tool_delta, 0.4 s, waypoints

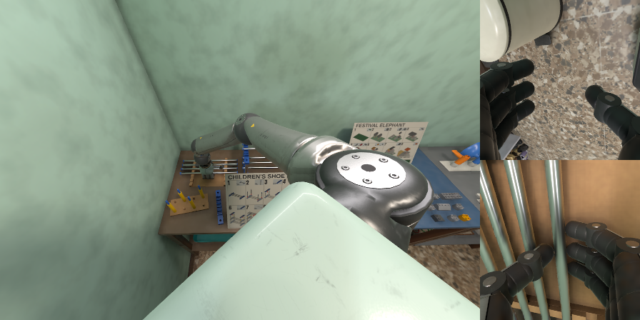R -183 812 544, -2 96 26, 2 27 -96, 12, tips 0 -15 144, 23 14 146, 0 14 146, -23 14 147. L -74 1092 -469, 2 91 -41, 25 39 89, 50, tips 0 34 145, 23 -33 147, 0 -33 147, -23 -33 147. Base. Head -41 52. Camera 1616, 0 78 62, 100 0 0

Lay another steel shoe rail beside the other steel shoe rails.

R500500499500500500488t500522489i500488496m500488496r500487495 L500500500500500500501t500500500i500500500m500500500r500500500 B500500500 E500500
